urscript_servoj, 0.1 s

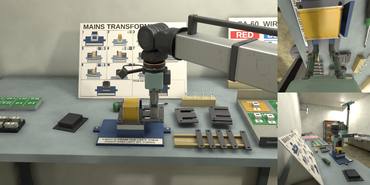R joints 46 90 143 143 0 -90 -44, 572 -533 74, 0 0 -100, -2 -100 0, 31. Torso joints 608. Base. Camera 566 285 505, 6 -91 -41, -100 -6 -2
servoj([0.7944, 1.5762, 0.143, 0.143, -0.0034, -1.5782, -0.7740])
rq_move(172)
set_torso([0.608])
set_base([0.000, 0.000, 0.0000])

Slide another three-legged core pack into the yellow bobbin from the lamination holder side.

servoj([0.7935, 1.5752, 0.144, 0.144, -0.0033, -1.5770, -0.7869])
rq_move(254)
